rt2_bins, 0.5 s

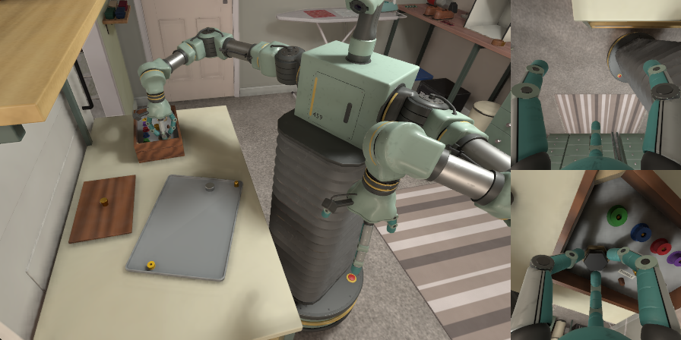R 369 -554 81, 0 0 -100, -44 -90 0, 39, tips 0 -28 146, 24 14 146, -24 14 146. L 363 268 241, 0 0 -100, 0 -100 0, 142, tips 0 82 147, 71 -41 147, -71 -41 147. Base. Camera 802 389 764, -53 -53 -66, -72 69 3

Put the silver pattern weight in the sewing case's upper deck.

0 128 129 142 128 128 128 171 128 128 128 128 128 128 128 128 128 128 128 128 128 128 128 0 128 128 128 128 128 128 128 128 128 128 128 128
